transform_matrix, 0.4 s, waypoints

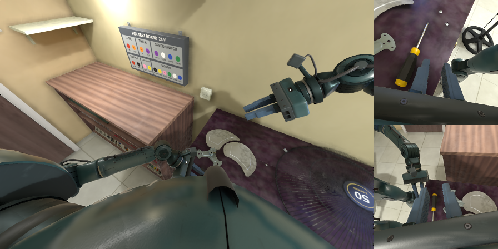R 420 -114 1132, 0 77 -64, 100 0 0, 24. L 305 -3 845, -8 -73 -68, -100 8 3, 22. Base. Head 11 49. Camera 106 16 1395, 65 13 -75, 20 -98 0
right matrix: 0.002 1.000 -0.004 0.420 0.642 0.002 0.767 -0.114 0.767 -0.004 -0.642 1.132; gripper: 0.024
left matrix: -0.030 -0.997 -0.075 0.305 -0.675 0.076 -0.734 -0.003 0.737 0.029 -0.675 0.845; gripper: 0.022
base: 0.000 0.000 0.000
head: 0.200 0.850

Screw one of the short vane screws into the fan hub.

right matrix: 0.002 1.000 -0.005 0.420 0.641 0.002 0.767 -0.114 0.767 -0.004 -0.641 1.132
left matrix: -0.167 -0.974 -0.153 0.272 -0.741 0.227 -0.632 -0.158 0.650 0.008 -0.760 0.820
head: 0.201 0.847
